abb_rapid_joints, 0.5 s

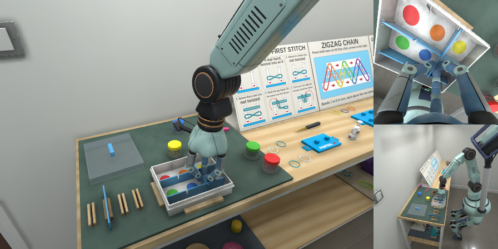R joints -18 6 128 0 32 108, 324 128 42, 2 7 -100, 1 -100 -7, 0, tips 0 -9 146, 6 5 145, -5 5 146. Torso joints 161. Base. Camera -40 334 440, 79 -35 -51, -41 -91 0
MoveAbsJ [-18.4,6.2,128.4,-0.4,32.3,107.6], vmax, fine, tool0;
g_MoveTo 0.0;
Set_thumb [0.0,-8.9,146.3];
Set_index [5.9,5.0,145.4];
Set_middle [-5.5,4.8,145.8];
Set_torso [161.2];
Set_base [0.0,0.0,0.0];

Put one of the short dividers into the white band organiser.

MoveAbsJ [-18.4,6.2,128.4,-0.5,32.4,107.6], vmax, fine, tool0;
g_MoveTo 7.8;
Set_thumb [0.0,-13.5,146.7];
Set_index [9.2,6.2,145.6];
Set_middle [-8.8,7.0,146.1];
Set_base [-0.1,0.1,0.0];
